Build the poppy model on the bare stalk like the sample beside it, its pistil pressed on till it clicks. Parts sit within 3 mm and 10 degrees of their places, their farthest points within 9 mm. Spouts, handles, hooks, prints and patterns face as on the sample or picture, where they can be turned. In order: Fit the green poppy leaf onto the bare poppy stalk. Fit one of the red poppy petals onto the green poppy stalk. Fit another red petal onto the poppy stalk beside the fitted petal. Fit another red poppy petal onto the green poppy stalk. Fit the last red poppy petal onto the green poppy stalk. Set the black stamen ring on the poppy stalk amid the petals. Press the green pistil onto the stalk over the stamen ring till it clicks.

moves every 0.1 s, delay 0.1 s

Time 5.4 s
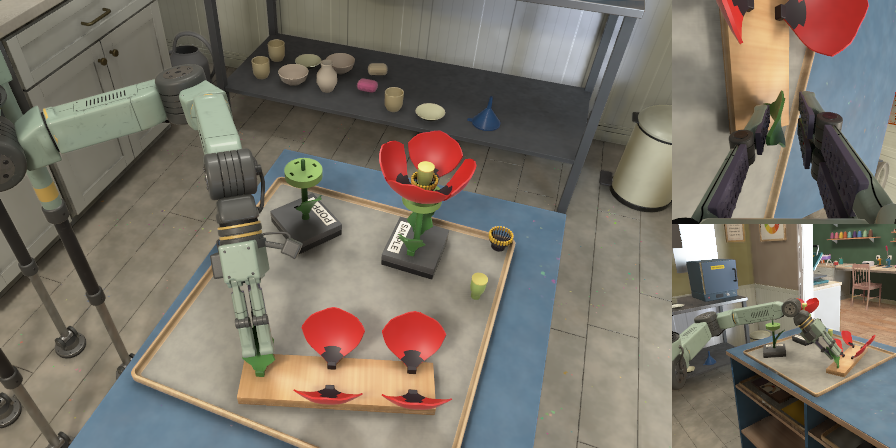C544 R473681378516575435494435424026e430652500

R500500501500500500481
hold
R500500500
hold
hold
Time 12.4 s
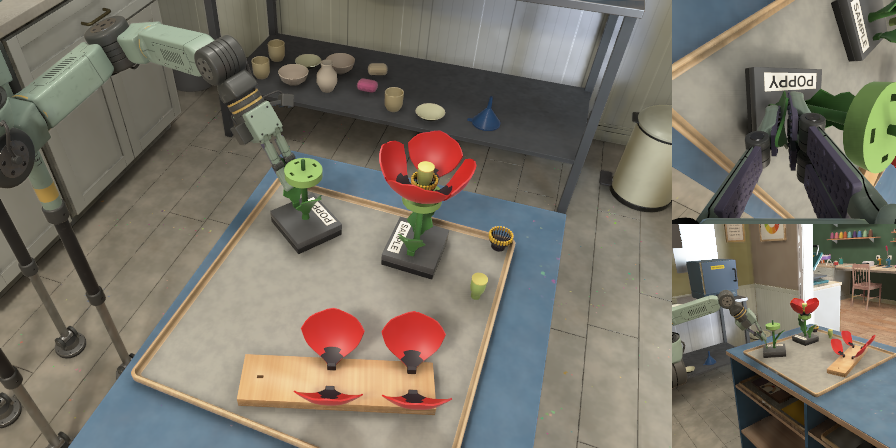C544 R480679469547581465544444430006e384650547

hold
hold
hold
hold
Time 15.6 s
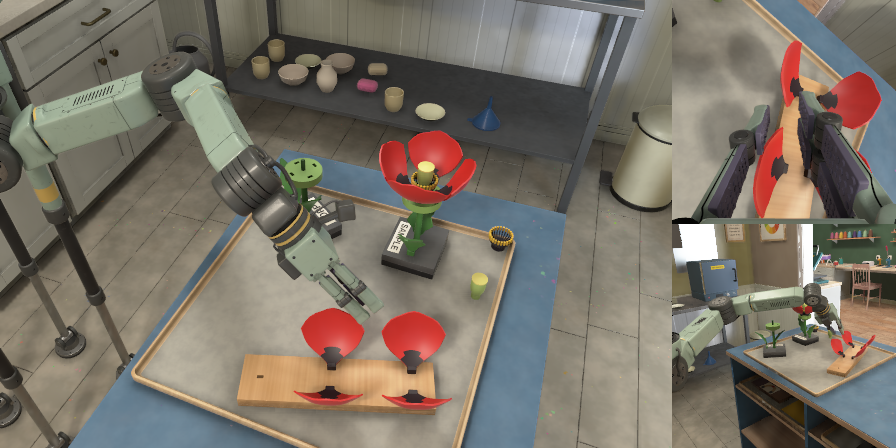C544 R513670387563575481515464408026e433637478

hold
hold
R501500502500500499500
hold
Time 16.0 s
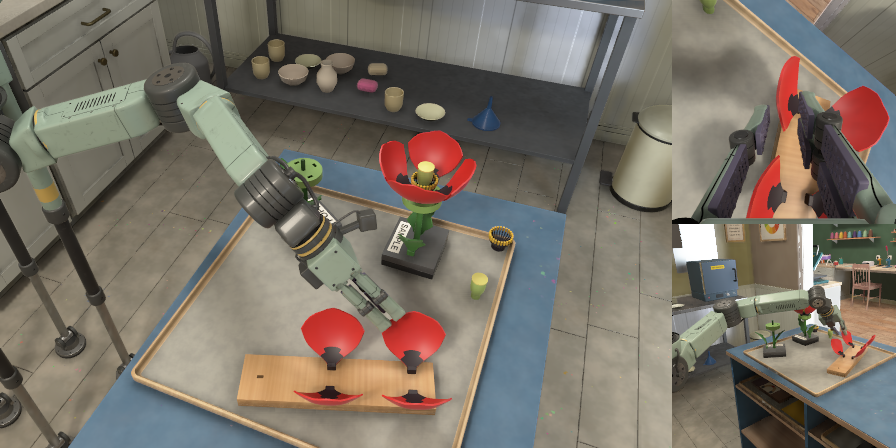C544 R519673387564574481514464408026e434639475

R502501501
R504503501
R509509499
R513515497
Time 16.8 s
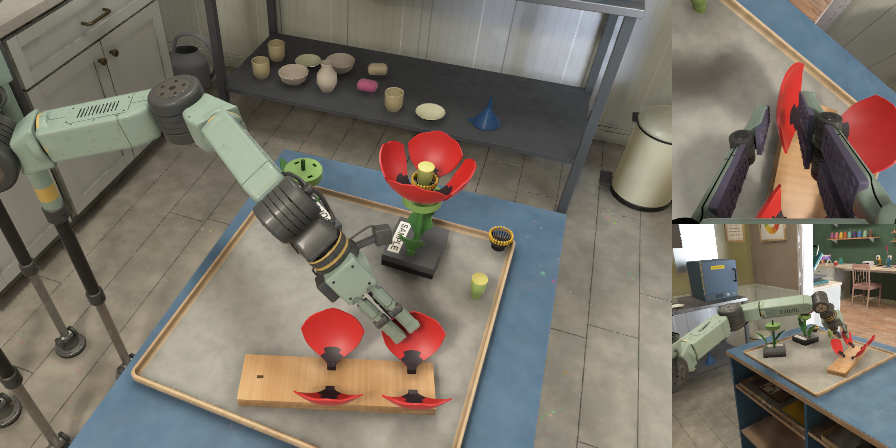C544 R525680385564574481514464408026e435643471

R502503500
hold
R500500500
R500500500500500500481
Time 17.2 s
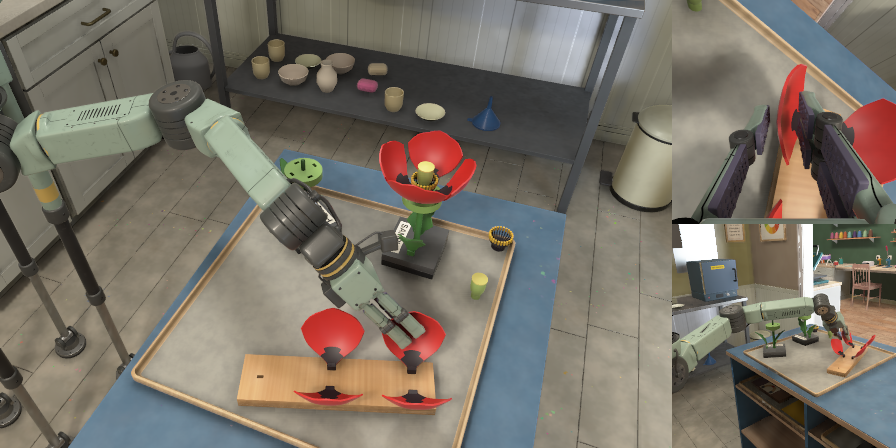C544 R527682385564574481514464408026e435644470

hold
hold
hold
hold
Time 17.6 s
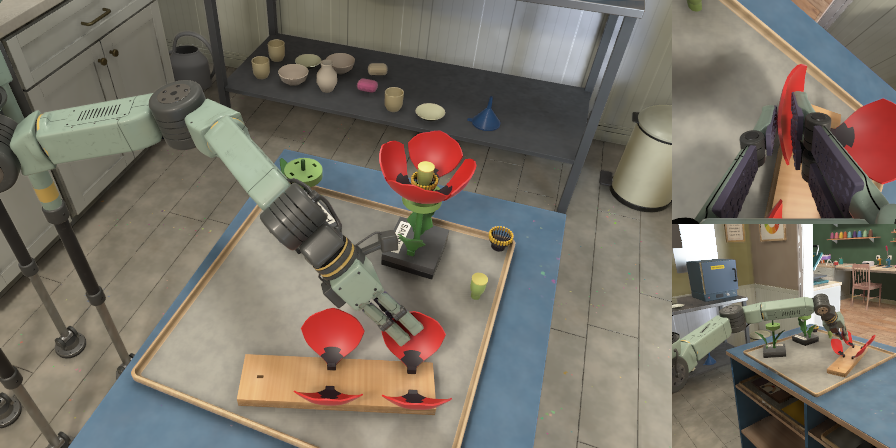C544 R527682385564574481514464408009e435644470

hold
R500500500
hold
hold
R500498500501499500500
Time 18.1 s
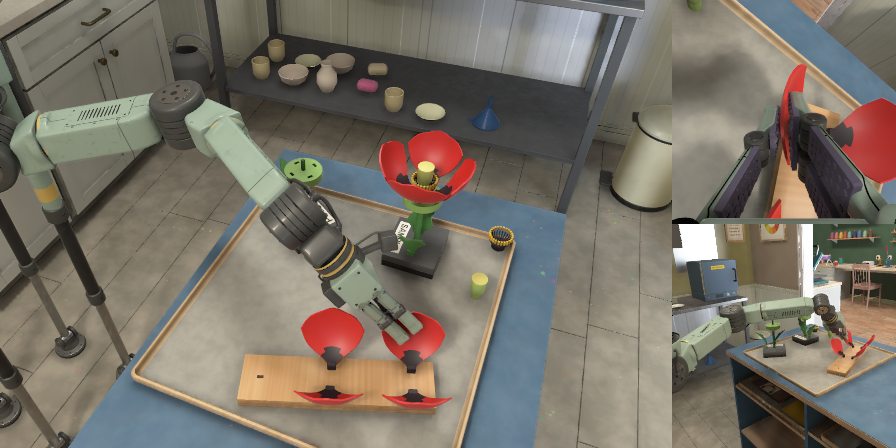C544 R527682385564574481514464408007e435644470

R500496500501498501500
R500494500500501500500
R500492500500503498496
R500488501500502499500
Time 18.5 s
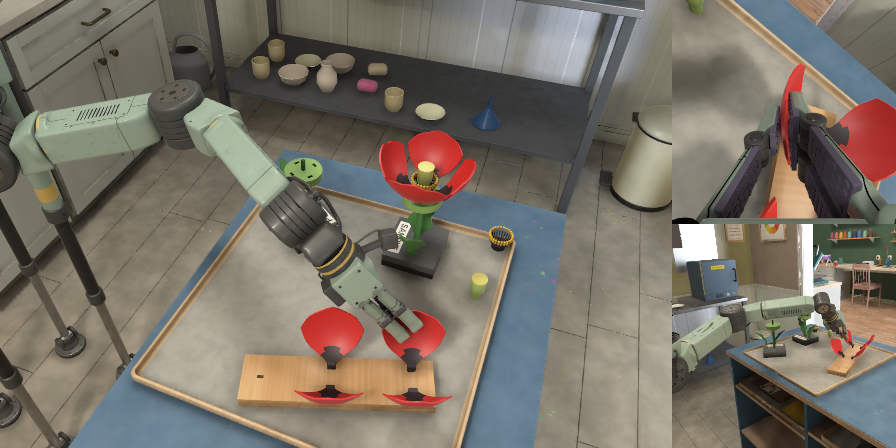C544 R527680385564574481514465408007e435644469

R500485499500499500500
R500489499500499501508
R500495499
hold
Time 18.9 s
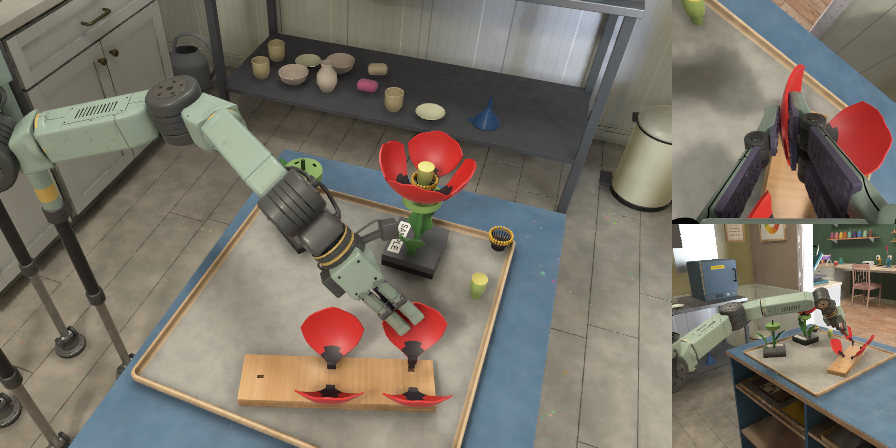C544 R527675385564574481514465407007e435641469

hold
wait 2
R492488508499502500500
R484476516498505500500
R474472528497510499500
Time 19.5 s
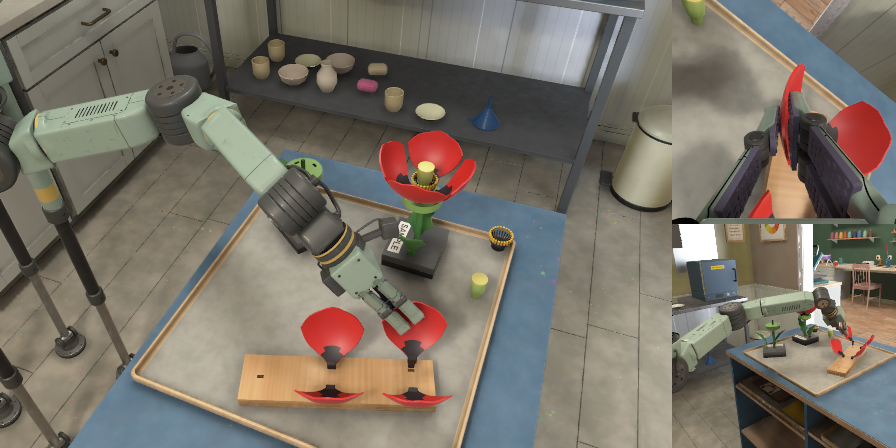C544 R525672387564574480512464407007e434639475

R468478536497514500500
R467484544498514500500
R469485546500512501500
R472486549503510500500
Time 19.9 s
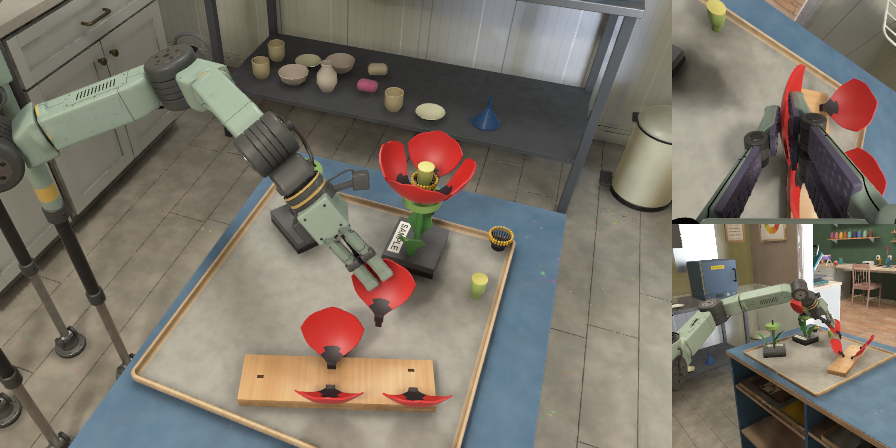C544 R514664400561572468497461408007e429638494

R476485551506508499500
R481485554507507499500
R484485555507507499500
R489485555507507499500
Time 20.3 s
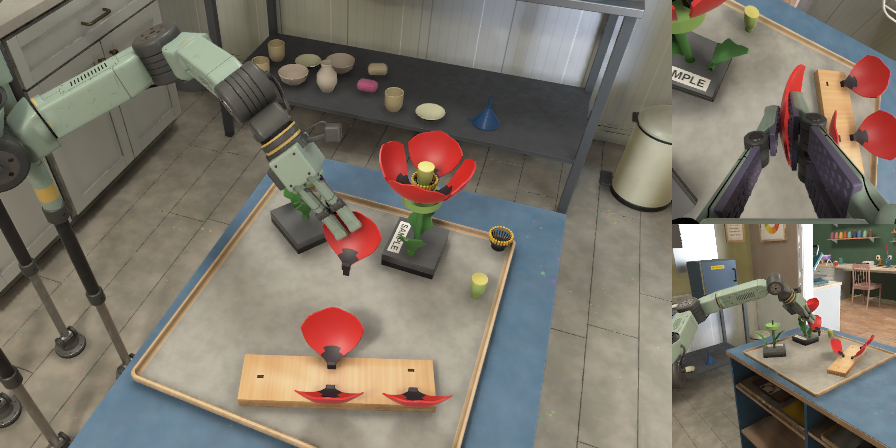C544 R504658420558573465486467407007e419637514

R492485555507508499500
R495486552504509499500
R498488546500511500500
R501490538496513502500
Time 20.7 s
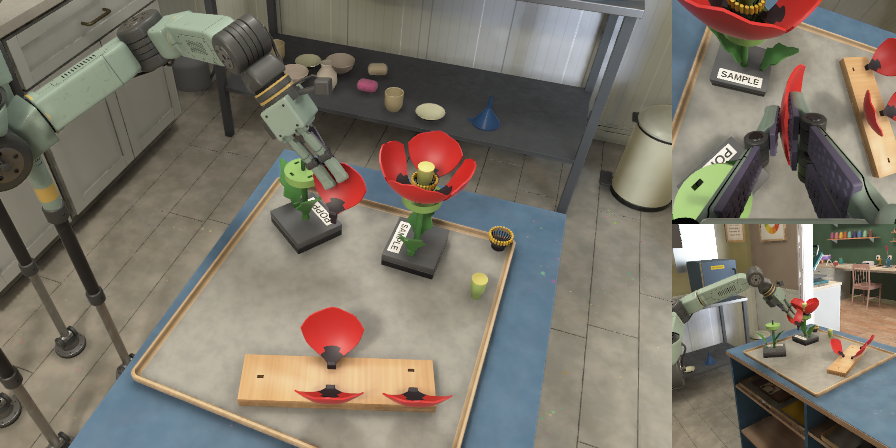C544 R501652443556575465474475407007e409638526

R503492532492515503500
R504493528489516503500
R504493527489516503500
R505492527489517503500
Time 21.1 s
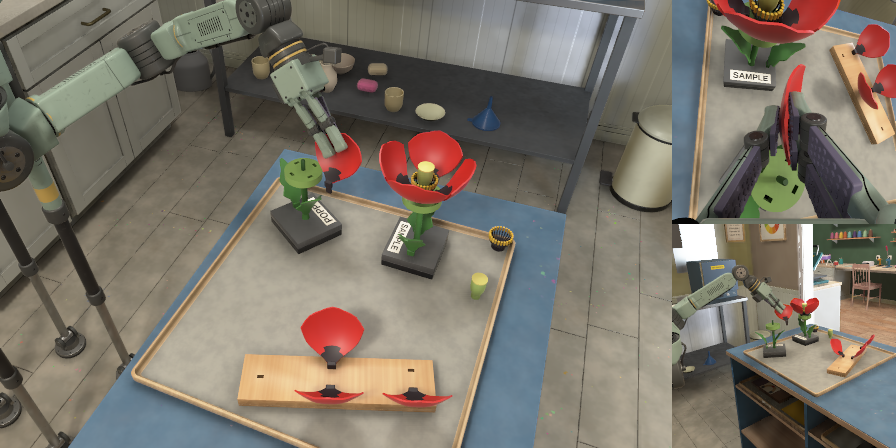C544 R502648458543571444455463419007e407649531

R506493527489517503500
R506494527489516503500
R504496526490515503500
R495503516492512502500
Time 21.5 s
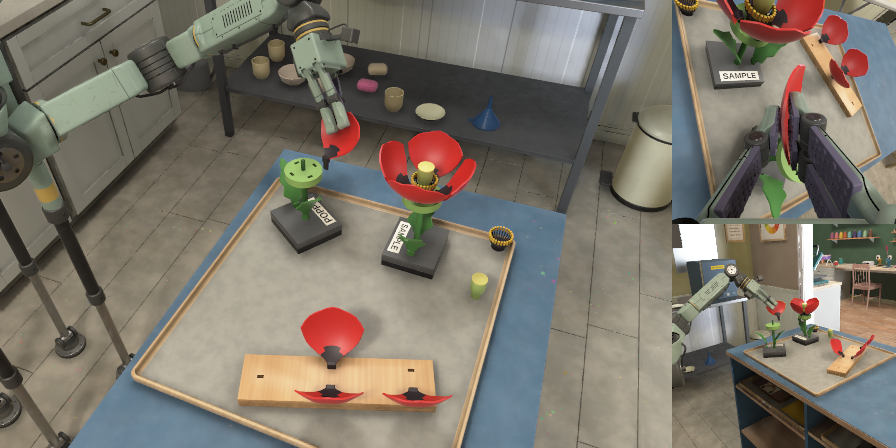C544 R504645468526563427441451436007e411652528

R487509506494509501500
R488508501496505501500
R495503500
hold
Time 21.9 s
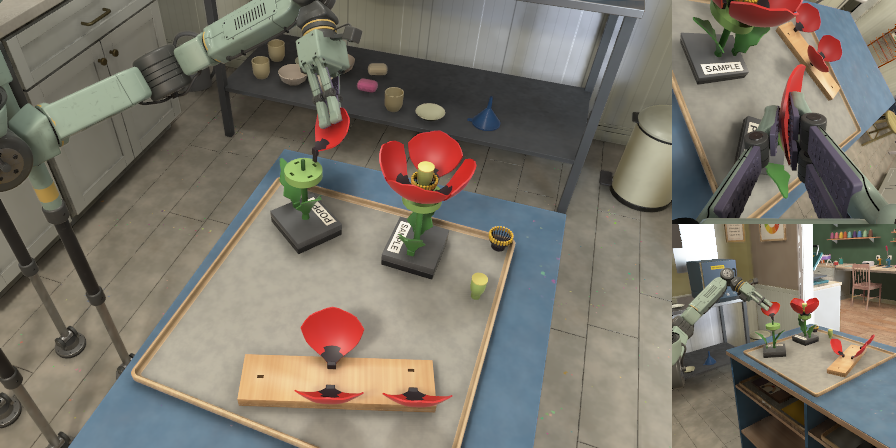C544 R500647473514556418434443450007e413657527

hold
R500504501501499499500
R499507501501498498500
R499507501501498498500
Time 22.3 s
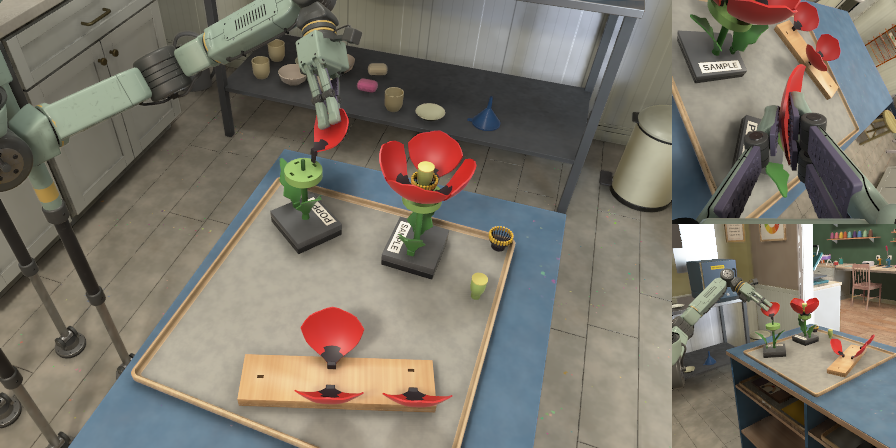C544 R500648473515557419434444449007e412658528

R500504500
R502503501
R504503503
R501502503501500499500
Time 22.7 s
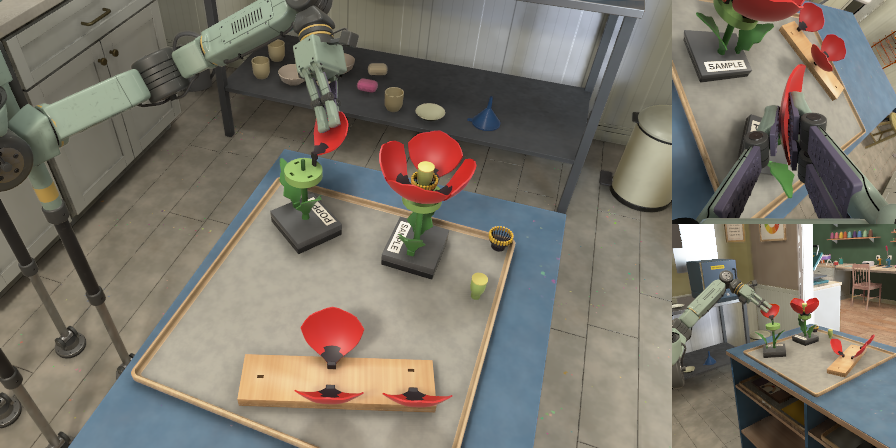C544 R501650473517557419434445448008e411659528

R497500502502500498500
R497498499507500498500
R499496495512500499500
R500495490516500499500
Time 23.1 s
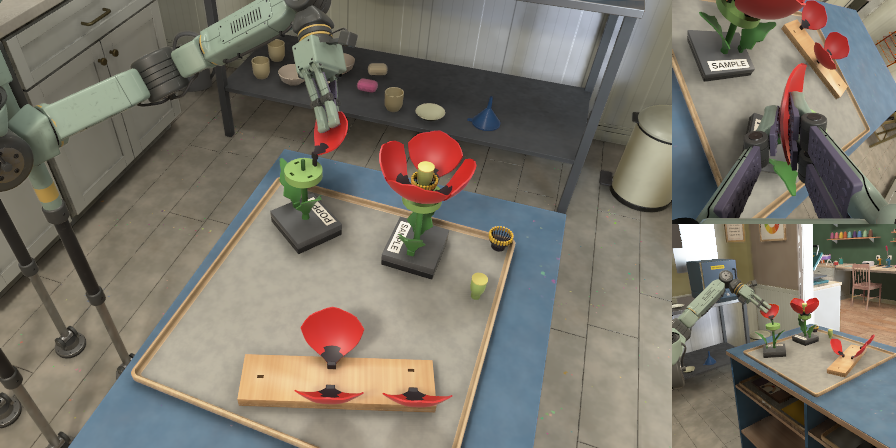C544 R500650474518559421434448446008e411658529

R499496489516500497500
R498500491510501496500
R497504495504501495500
R498507498501499498500
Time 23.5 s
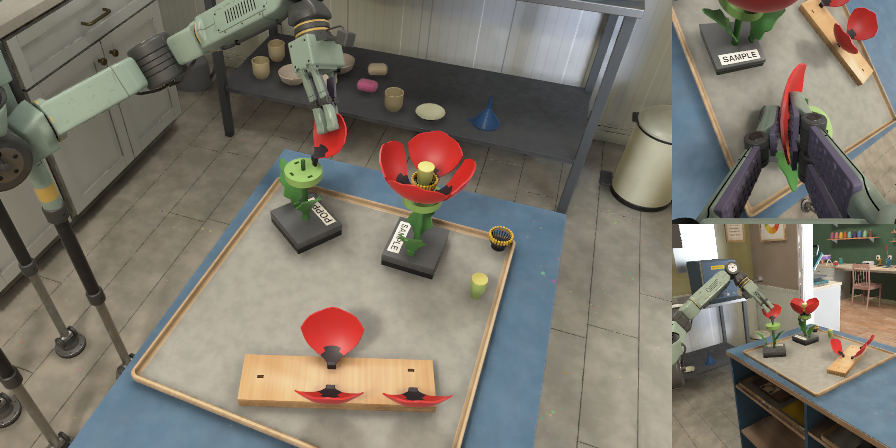C544 R499648470520573435432462437007e412649527

R499508499501498501500
R500509499500500501500
R500507500498502500500
R501506499498501501500
